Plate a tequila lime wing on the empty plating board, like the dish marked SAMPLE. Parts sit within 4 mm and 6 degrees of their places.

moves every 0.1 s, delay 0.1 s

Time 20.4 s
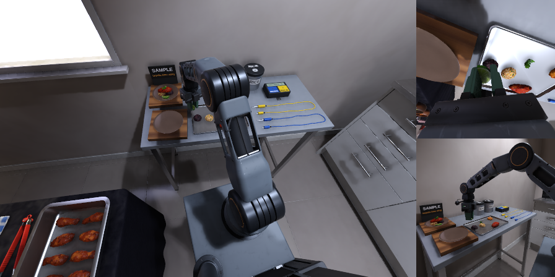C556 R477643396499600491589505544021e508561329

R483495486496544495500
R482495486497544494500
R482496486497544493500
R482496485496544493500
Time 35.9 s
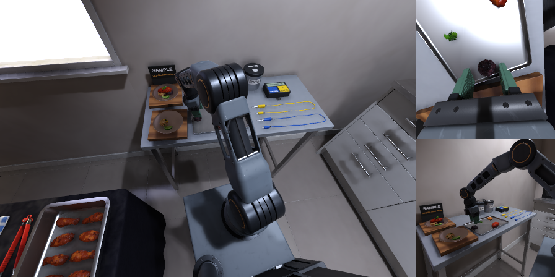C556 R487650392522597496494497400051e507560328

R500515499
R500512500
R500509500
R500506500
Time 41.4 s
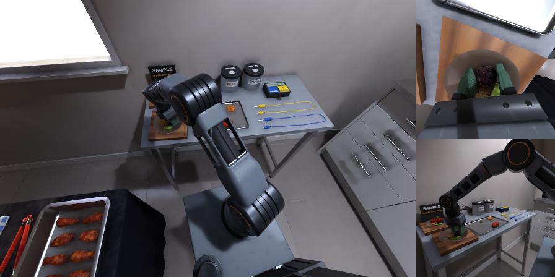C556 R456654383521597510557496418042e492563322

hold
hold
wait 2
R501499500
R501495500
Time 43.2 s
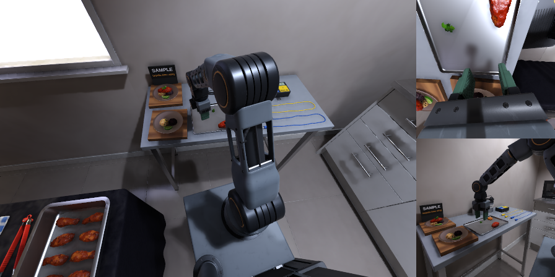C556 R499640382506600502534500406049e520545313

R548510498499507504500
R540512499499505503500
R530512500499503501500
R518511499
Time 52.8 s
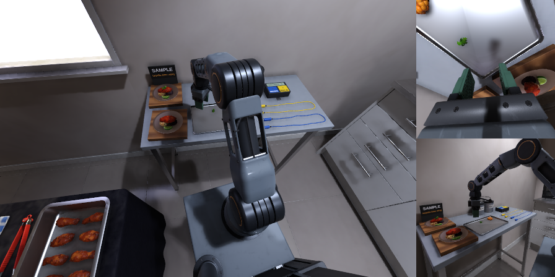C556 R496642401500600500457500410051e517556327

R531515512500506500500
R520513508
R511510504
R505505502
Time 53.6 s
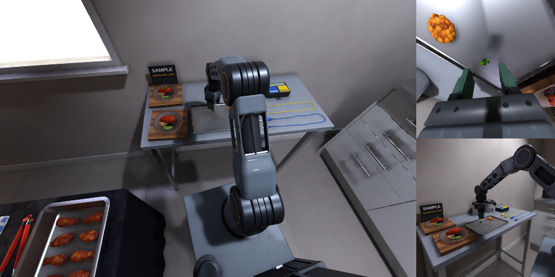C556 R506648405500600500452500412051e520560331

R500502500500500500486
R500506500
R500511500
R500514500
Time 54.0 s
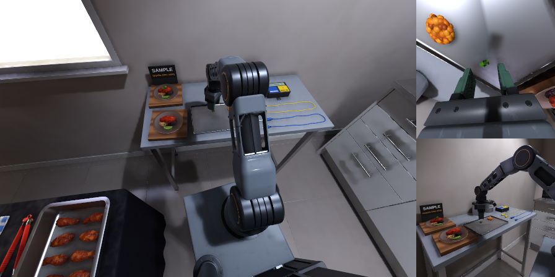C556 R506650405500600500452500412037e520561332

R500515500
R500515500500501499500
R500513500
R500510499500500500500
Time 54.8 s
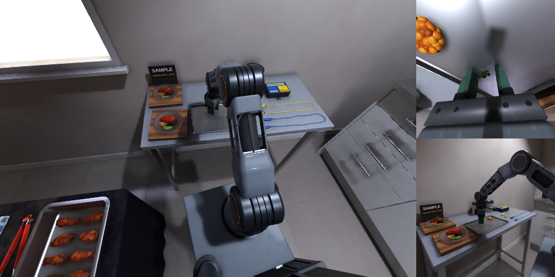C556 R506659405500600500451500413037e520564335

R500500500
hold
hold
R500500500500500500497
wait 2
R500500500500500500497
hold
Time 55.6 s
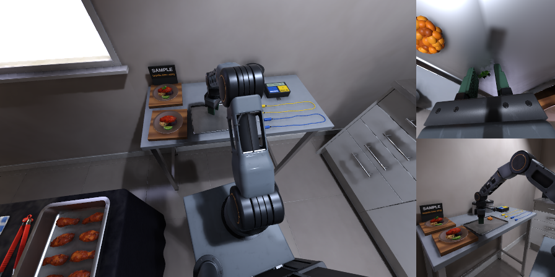C556 R506659405500600500451500413030e520564335

R500500500500500500497
hold
R500500500500500500497
hold
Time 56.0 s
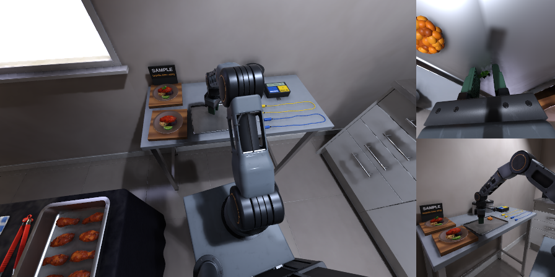C556 R506659405500600500451500413024e520564335

R500500500500500500497
hold
hold
R500498500
R500494500
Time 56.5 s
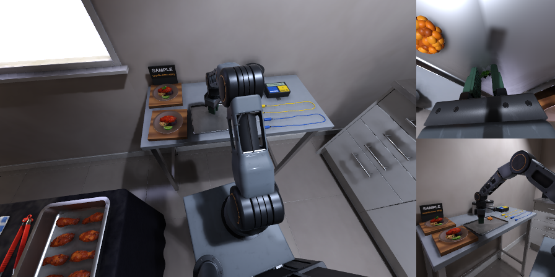C556 R506659405500600500451500413023e520564335

R497488499500497500500
R492481497500492500500
R484476493500483500500
R475472489500474500500
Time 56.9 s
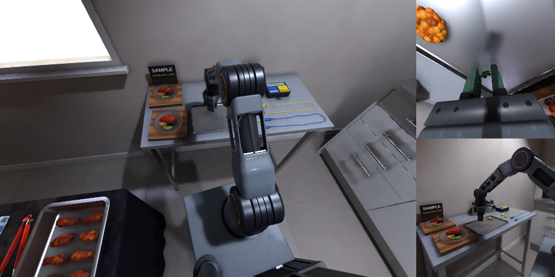C556 R502651404500600500464500407023e518560331

R467473487500466500500
R462476485500459500500
R460480484499456500500
R459482484499455500500
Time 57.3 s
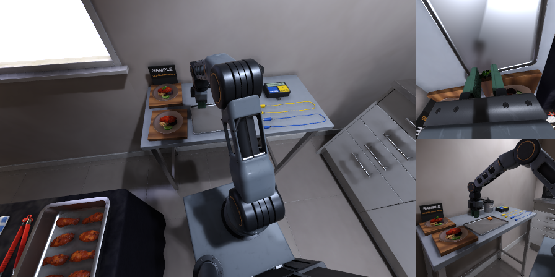C556 R486640397500600500522500403023e513555325

R459485483500454500500
R458486483500454501500
R457488482499455500500
R455491482499458500500
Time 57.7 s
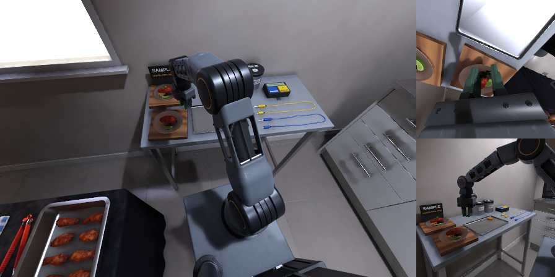C556 R467634389500600500580500440023e506554320

R456496483500464500500
R461501484500472500500
R470504488500482501500
R481505492500491501500
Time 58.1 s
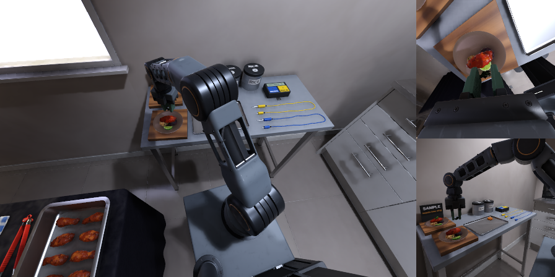C556 R451633383500600500598500480023e499556318

R491504496
R497502499
hold
hold
hold
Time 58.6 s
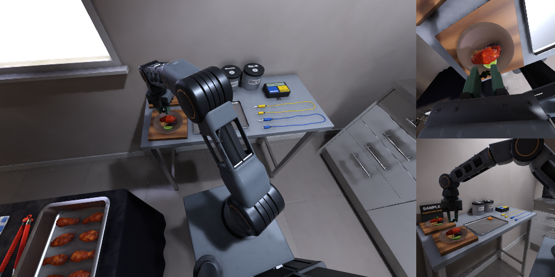C556 R448634381500600500598500482023e497557318

hold
R500503500
R500506500
R500511501499499500500
R500514501
R500516501
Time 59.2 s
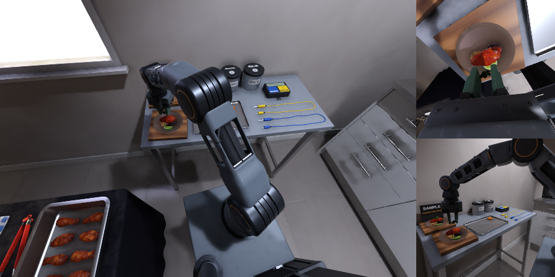C556 R448638382500600499599500483023e496558320

R500515500
R501513500
R500510500
R500506500
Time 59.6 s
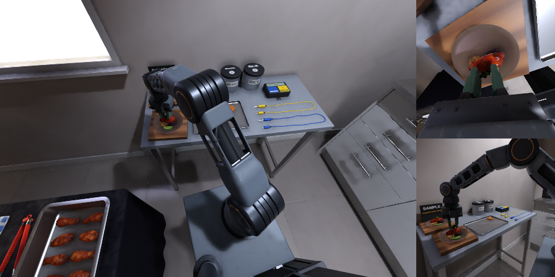C556 R448644382500600499599500483023e495560321

R500504500
hold
hold
hold
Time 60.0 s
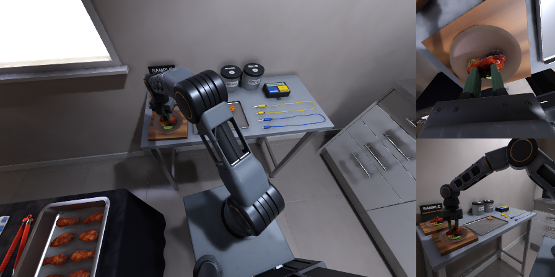C556 R448646382500600500599500483023e495561321

R500500500500500500538
hold
hold
hold
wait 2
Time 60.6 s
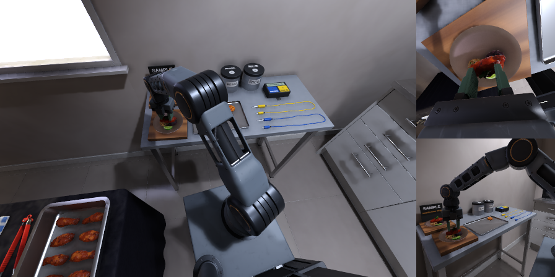C556 R448646382500600500599500483044e495561321

hold
hold
hold
hold
R500498500
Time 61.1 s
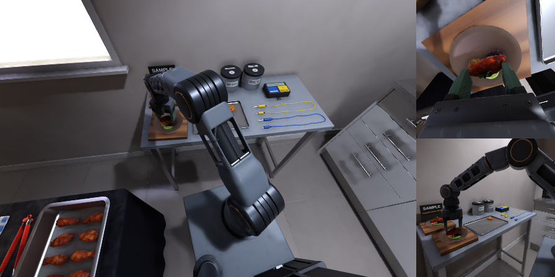C556 R448646382500600500599500483061e495561321

R500495500
R501489499
R501481498
R503473496
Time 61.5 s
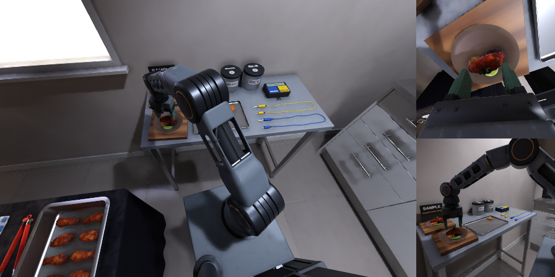C556 R448641381500600500599500483061e496559320

R507468492
R510468488
R511471486
R510477487
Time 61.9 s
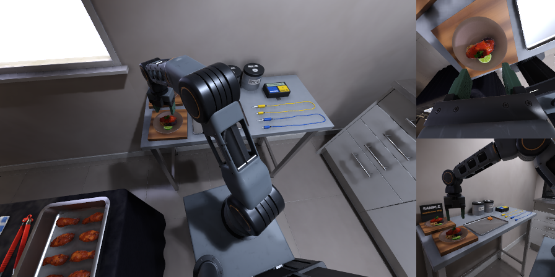C556 R452627377500600500599500483061e501551313

R507485491
R504492495
hold
hold
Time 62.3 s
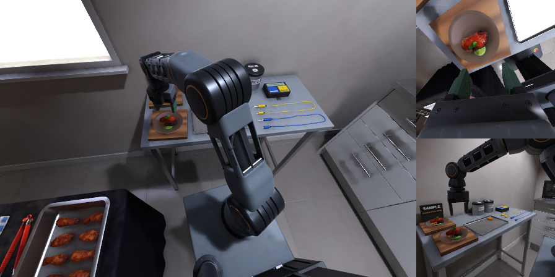C556 R454623374500600500599500483061e504548310

hold
hold
hold
hold
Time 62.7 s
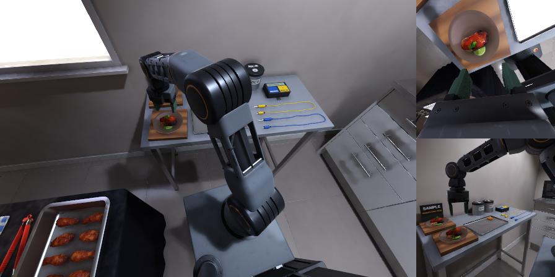C556 R454623374500600500599500483061e504548310

hold
hold
hold
hold
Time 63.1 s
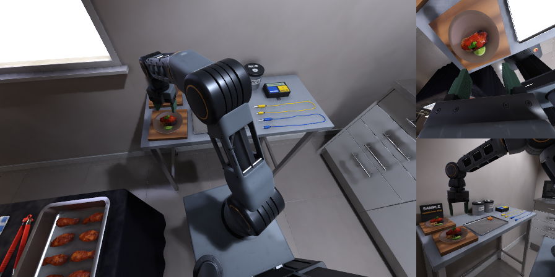C556 R454623374500600500599500483061e504548310

done
